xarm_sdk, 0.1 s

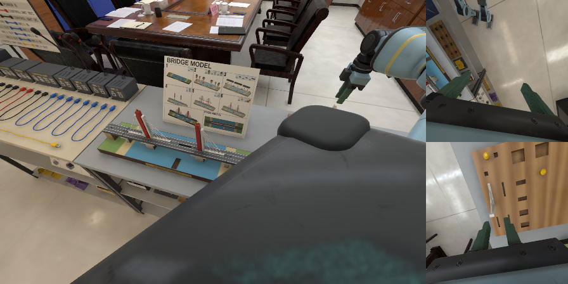R 251 -810 978, 0 0 -100, -55 84 0, 30. L 358 303 1181, 0 0 -100, 0 100 0, 110. Base. Head -38 51. Camera 123 -47 1393, 50 -39 -78, -61 -79 0
right.set_servo_cartesian([250.5, -809.9, 977.9, -180.0, 0.1, -146.8])
right.set_gripper_position(232)
left.set_servo_cartesian([358.0, 303.3, 1181.1, 179.9, 0.0, -179.9])
left.set_gripper_position(850)
base.move(0.0, 0.0, 0.0)
head.move(-37.9, 51.1)

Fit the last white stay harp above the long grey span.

right.set_servo_cartesian([247.9, -823.0, 966.9, -179.6, -0.2, -146.8])
left.set_servo_cartesian([358.0, 303.5, 1181.3, 179.9, 0.0, -179.9])
base.move(-0.2, -0.1, 0.0)
